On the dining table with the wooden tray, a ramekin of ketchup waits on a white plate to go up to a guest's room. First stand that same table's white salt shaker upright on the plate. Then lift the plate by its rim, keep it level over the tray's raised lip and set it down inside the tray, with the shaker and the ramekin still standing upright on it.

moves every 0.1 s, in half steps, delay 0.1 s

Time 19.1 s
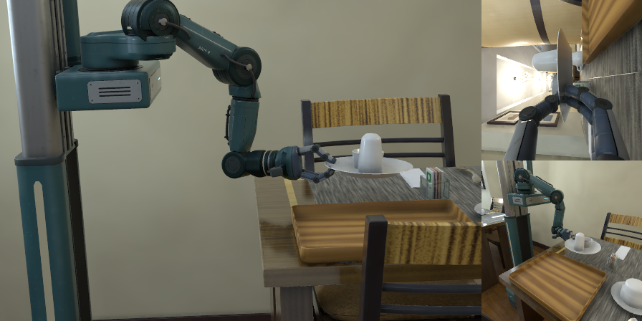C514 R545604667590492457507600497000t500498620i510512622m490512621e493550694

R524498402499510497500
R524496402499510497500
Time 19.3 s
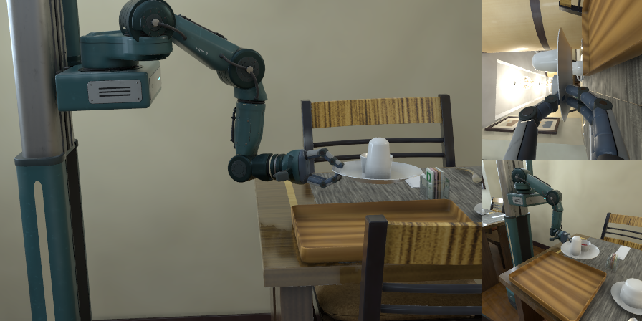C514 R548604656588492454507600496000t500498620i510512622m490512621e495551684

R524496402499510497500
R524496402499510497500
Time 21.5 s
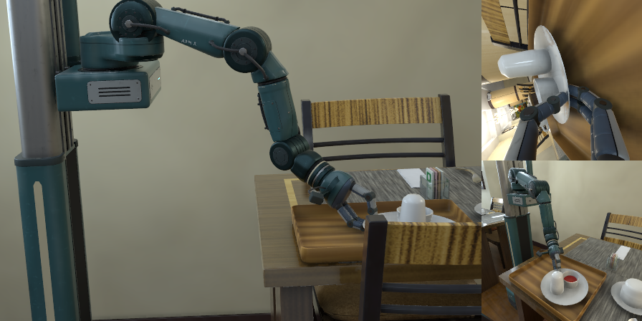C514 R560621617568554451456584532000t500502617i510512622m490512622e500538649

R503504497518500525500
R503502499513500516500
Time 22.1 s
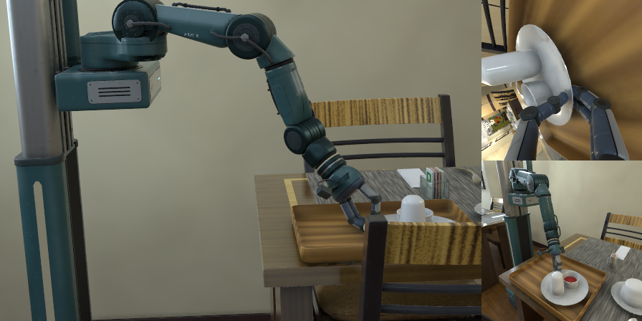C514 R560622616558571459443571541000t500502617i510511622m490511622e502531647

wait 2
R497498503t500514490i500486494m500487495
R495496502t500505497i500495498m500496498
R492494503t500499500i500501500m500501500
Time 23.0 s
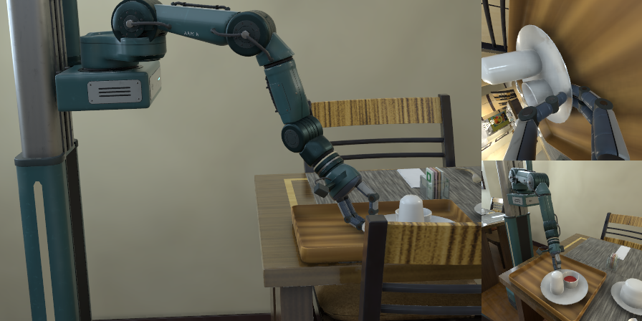C514 R558621617557571459443571542001t500500618i510515623m490515623e502529647

R473484519t500480504i500513500m500513500
R475478518t500483503i500507500m500508500
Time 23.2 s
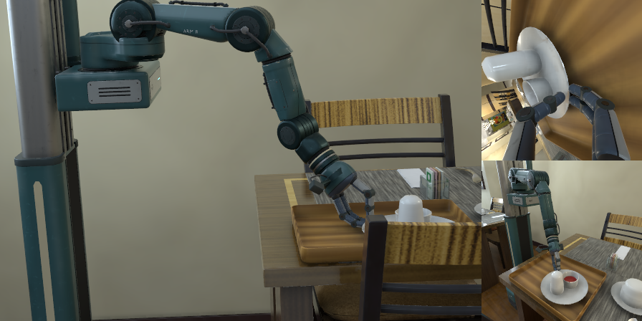C514 R556620619557571459443571542009t500495619i510518623m490518623e501527648

R479470515t500490502i500501500m500501500
R476454516t500495501i500497500m500497500
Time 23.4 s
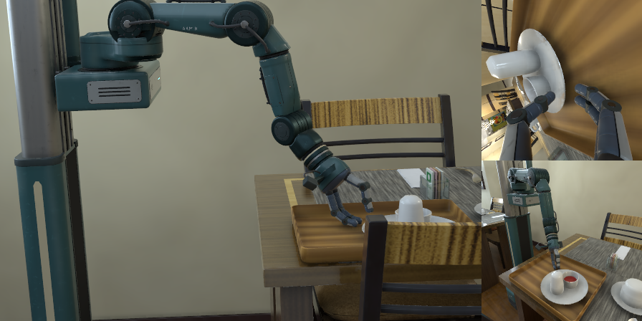C514 R553618621557571459443571542030t500482621i510526623m490526623e501524648

R473438519
R473424519t500498500e478426513
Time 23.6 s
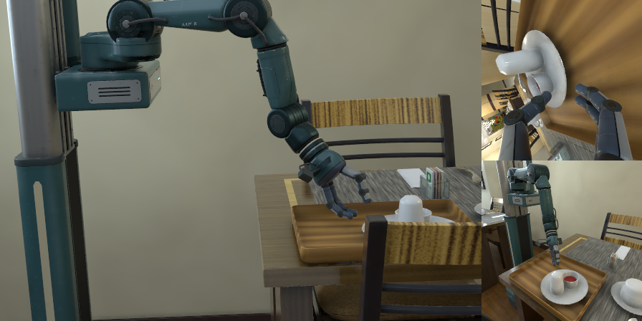C514 R551613623557571459443571542033t500478622i510525623m490525623e500518649

R474418517e471420512
R477426514e474430511
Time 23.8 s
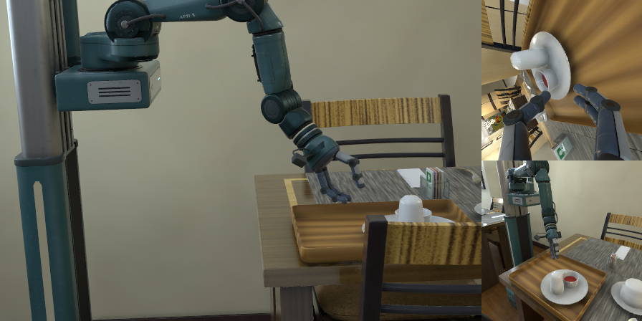C514 R548605625558571459443571542032t500477622i510523623m490523623e498510651

R482444512e481446510
R491470507e487470506
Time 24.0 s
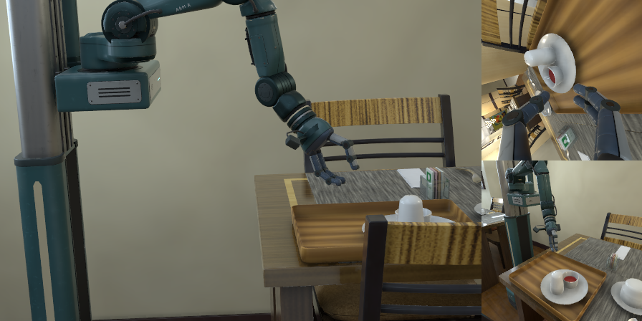C514 R546597626558571459443571541033t500476622i510523623m490523623e495503652

hold
hold
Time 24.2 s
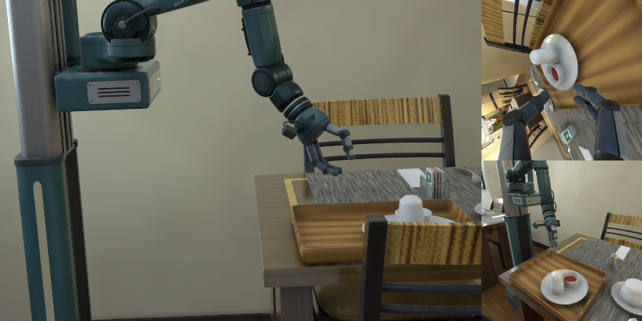C514 R545594627557571459443571542033t500476622i510523623m490523623e493499652

hold
hold
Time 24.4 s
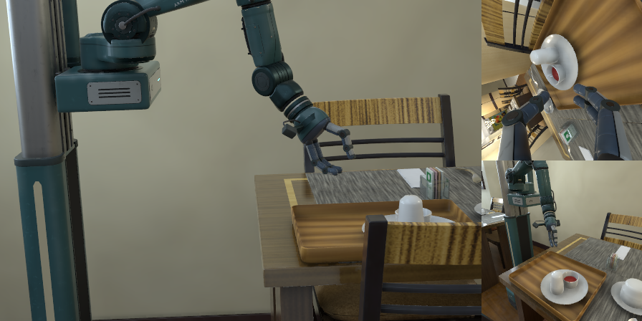C514 R545594627557571459443571542033t500476622i510523623m490523623e493499652

hold
R499498502
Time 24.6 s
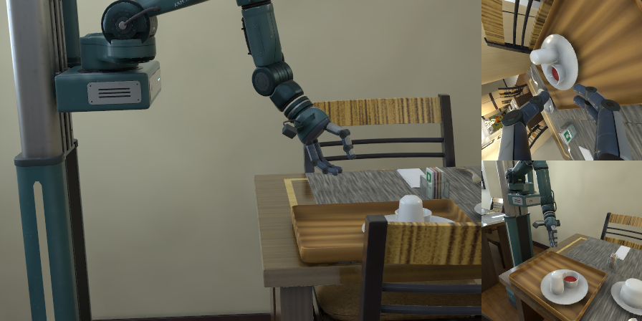C514 R545594627557571459443571542033t500476622i510523623m490523623e493499652

hold
R499498502
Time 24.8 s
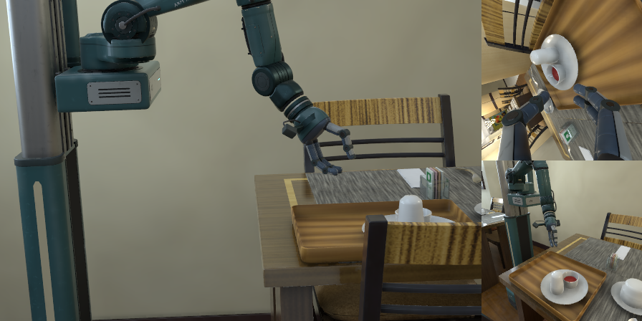C514 R545594627557571459443571542033t500476622i510523623m490523623e493499653

hold
hold
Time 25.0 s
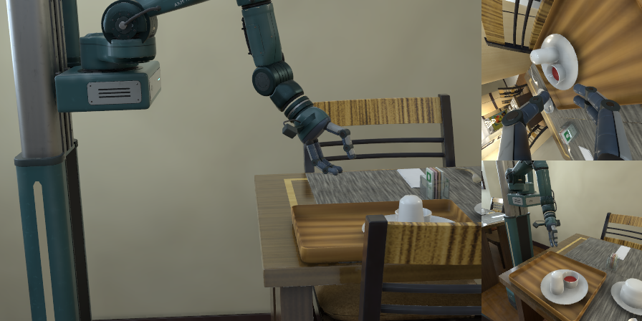C514 R545594627557571459443571542033t500476622i510523623m490523623e493499653

hold
hold
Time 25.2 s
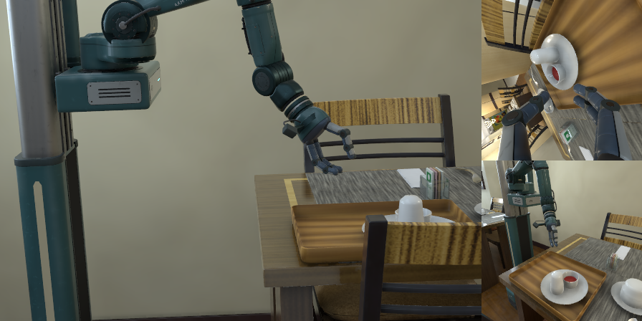C514 R545594627557571459443571542033t500476622i510523623m490523623e493499653

hold
hold
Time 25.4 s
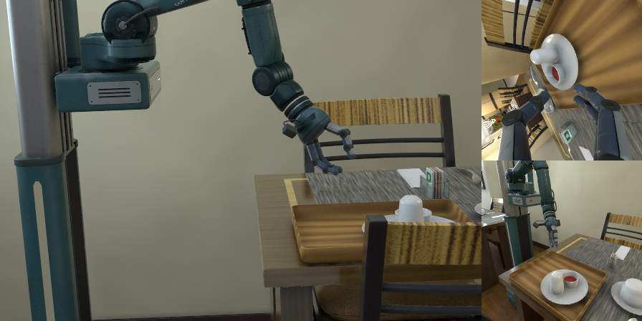C514 R545594627557571459443571542033t500476622i510523623m490523623e493499653

hold
hold
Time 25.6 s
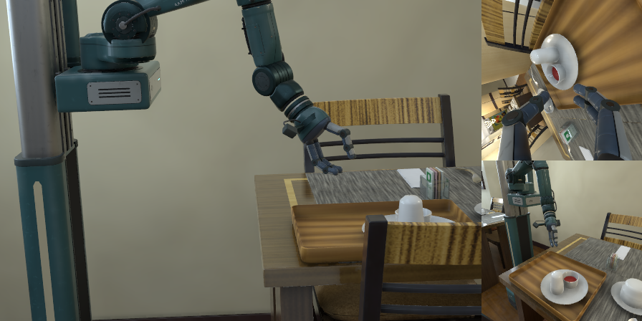C514 R545594627557571459443571542033t500476622i510523623m490523623e493499653

hold
hold
